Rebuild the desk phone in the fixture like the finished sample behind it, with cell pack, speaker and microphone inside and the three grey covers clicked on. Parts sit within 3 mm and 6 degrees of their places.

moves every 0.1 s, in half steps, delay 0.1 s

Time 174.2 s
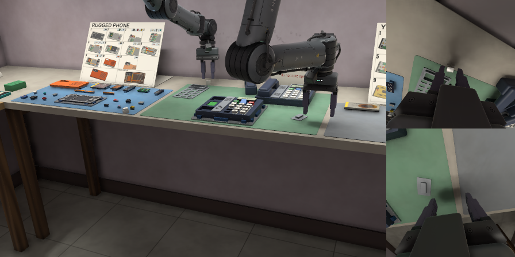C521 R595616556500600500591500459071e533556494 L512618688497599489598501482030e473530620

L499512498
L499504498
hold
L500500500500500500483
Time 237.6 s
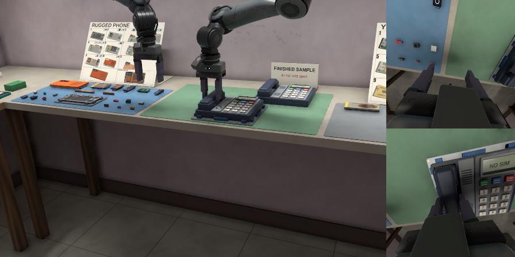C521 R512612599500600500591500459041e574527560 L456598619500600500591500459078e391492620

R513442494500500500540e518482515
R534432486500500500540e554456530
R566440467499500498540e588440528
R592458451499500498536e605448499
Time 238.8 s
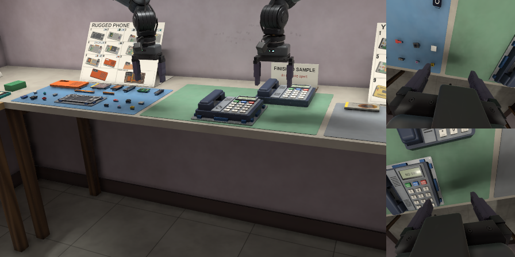C521 R565596571500600500591500459094e624500543 L456598619500600500591500459094e391491620

R596500450
R573500462
R543500478
R518502491
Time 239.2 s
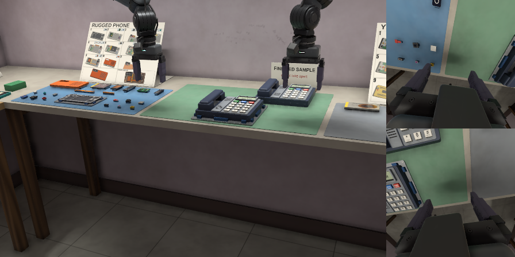C521 R584596561500600500591500459094e635492521 L456598619500600500591500459094e391492620

hold
hold
hold
hold
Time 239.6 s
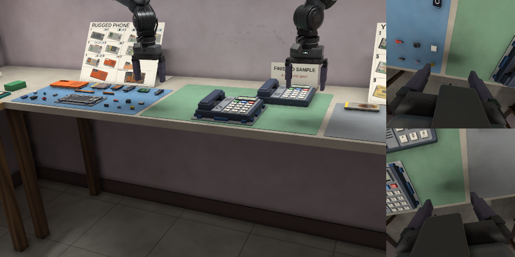C521 R585596561500600500591500459094e636491518 L456598619500600500591500459094e391492620

hold
hold
hold
hold
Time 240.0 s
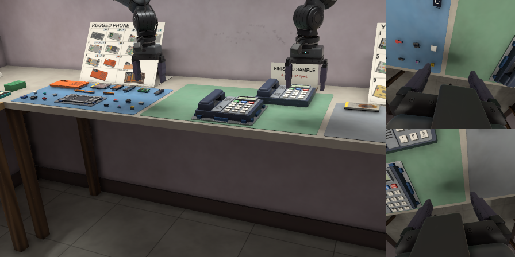C521 R585596561500600500591500459094e636491519 L456598619500600500591500459094e391492620

hold
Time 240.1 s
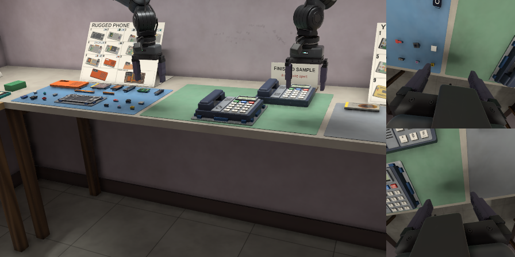C521 R585596561500600500591500459094e636491519 L456598619500600500591500459094e391492620

hold
hold
hold
hold
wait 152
done
